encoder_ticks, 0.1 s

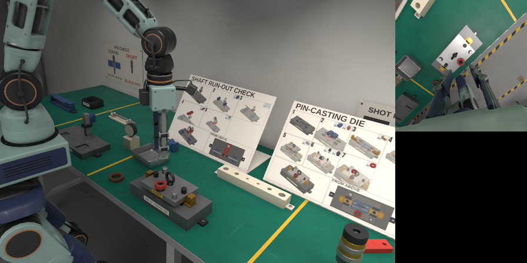R joints 14 13 -39 121 10 49 -37, 278 -296 207, 0 -1 -100, -39 -92 1, 51. Torso joints 369. Base. Camera -153 -907 601, 62 67 -42, 75 -66 5
2213,2196,1603,3422,2167,2607,1630,51,369,0,0,2048

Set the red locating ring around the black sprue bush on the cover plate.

done
